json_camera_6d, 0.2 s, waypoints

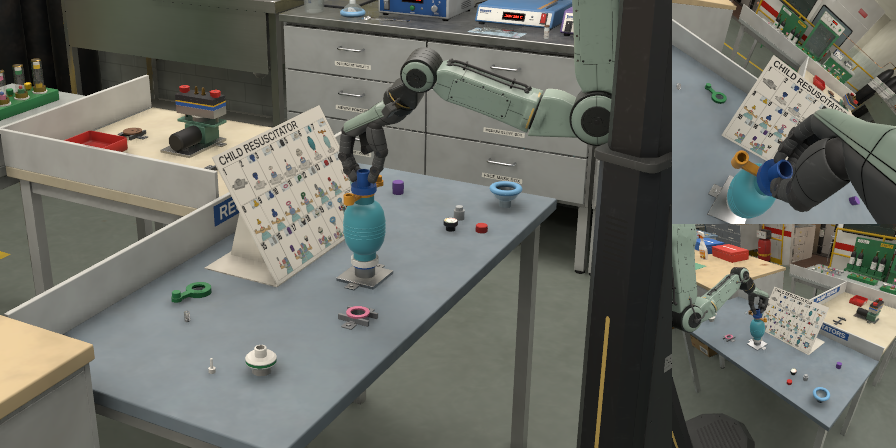R 59 -102 2190, 2 92 38, -80 -21 56, 18, tips 19 38 148, 31 76 149, 8 76 149, -13 52 67. Base. Camera 994, -2 -92 -39
{"arm": {"position": [0.059, -0.102, 2.190], "rotation": [-0.594, 0.321, -0.737, -0.804, -0.212, 0.556], "gripper": 0.018, "thumb": [0.019, 0.038, 0.148], "index": [0.031, 0.076, 0.149], "middle": [0.008, 0.076, 0.149], "ring": [-0.013, 0.052, 0.067]}, "base": [0.000, 0.000, 0.000]}

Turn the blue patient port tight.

{"arm": {"position": [0.058, -0.102, 2.190], "rotation": [-0.768, 0.263, -0.583, -0.640, -0.286, 0.714], "gripper": 0.003, "thumb": [0.023, 0.058, 0.142], "index": [0.029, 0.067, 0.146], "middle": [0.008, 0.067, 0.146], "ring": [-0.013, 0.051, 0.067]}, "base": [0.000, 0.000, 0.000]}
